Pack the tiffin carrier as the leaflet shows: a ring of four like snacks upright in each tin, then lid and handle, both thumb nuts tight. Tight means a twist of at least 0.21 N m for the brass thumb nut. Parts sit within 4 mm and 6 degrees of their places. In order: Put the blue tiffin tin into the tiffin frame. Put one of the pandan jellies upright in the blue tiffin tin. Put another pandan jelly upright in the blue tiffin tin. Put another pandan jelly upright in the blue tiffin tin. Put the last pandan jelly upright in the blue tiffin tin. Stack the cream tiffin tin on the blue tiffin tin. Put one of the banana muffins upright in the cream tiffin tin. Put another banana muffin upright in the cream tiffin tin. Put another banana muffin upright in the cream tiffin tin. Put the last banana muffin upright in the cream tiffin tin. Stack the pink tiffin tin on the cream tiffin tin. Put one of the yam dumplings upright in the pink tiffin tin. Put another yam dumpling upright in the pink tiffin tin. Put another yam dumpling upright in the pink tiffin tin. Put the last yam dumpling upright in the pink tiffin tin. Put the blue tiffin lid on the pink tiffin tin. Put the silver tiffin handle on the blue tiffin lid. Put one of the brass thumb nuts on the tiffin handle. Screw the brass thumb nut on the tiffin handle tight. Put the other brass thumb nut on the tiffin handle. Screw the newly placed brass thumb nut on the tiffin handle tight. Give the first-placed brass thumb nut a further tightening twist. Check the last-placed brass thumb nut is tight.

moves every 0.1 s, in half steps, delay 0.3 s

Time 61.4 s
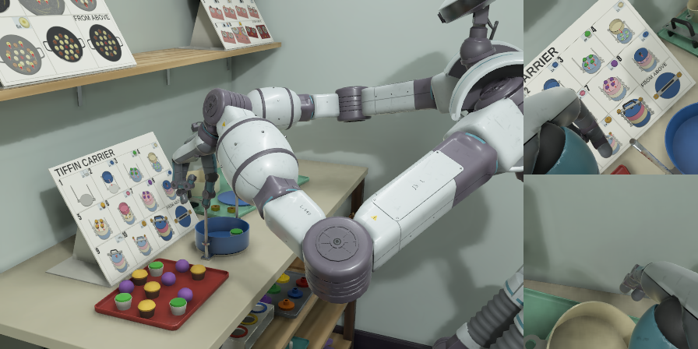C517 R445642718500600500439500579119t521463638i530652638m506652639e575584725 L458617573500600491585495447028t521475653i522409654m509445593e532607474

L445542413486474508500
L447548414486476508500
L447550414486476508500e513498482
L446552416486474508500e509498486
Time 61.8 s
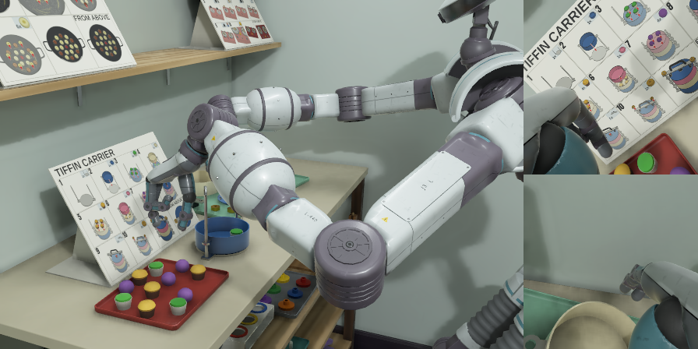C517 R445641718500600500439500579119t521463638i530652638m506652639e575584725 L445624554497598482593496465028t521475653i522409654m509445593e536606467

L449552419486474508500
L453552427487478506500
L460544436488482504500
L473536458492488503500
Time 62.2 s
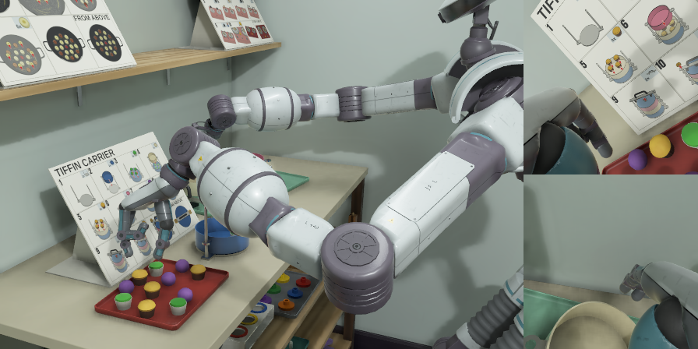C517 R445641718500600500439500579119t521463638i530652638m506652639e575584725 L435633538497596474598498480028t521475653i522409654m509445593e538605464

L488528481
L497518497497500501500
hold
hold
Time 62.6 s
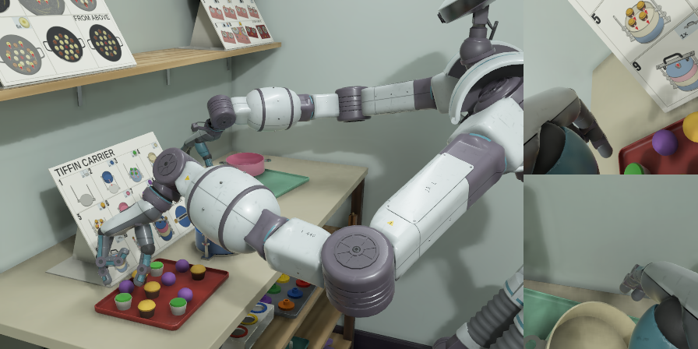C517 R445642718500600500439500579119t521463638i530652638m506652639e575584725 L427642524499594467600499494028t521475653i522409654m509445593e539607464

hold
hold
hold
hold
hold
